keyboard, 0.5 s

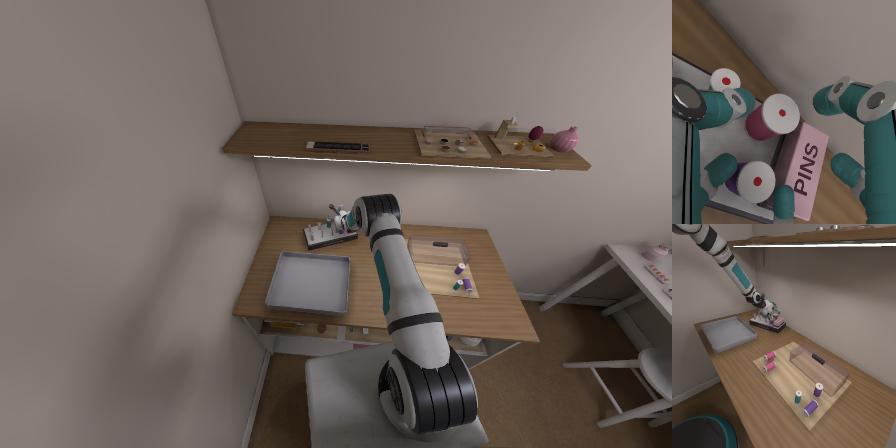R 29 889 863, -15 65 74, 98 22 0, 77, tips 0 -46 146, 44 -14 147, 27 37 147, -28 38 146, -44 -14 147. Base. Camera 1822, 0 73 68, 100 0 0

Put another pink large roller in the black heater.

> d5 r29 s5 z8 thumb 0 -6 0 index 5 -2 0 middle 3 4 0 ring -2 4 0 little -5 -3 0
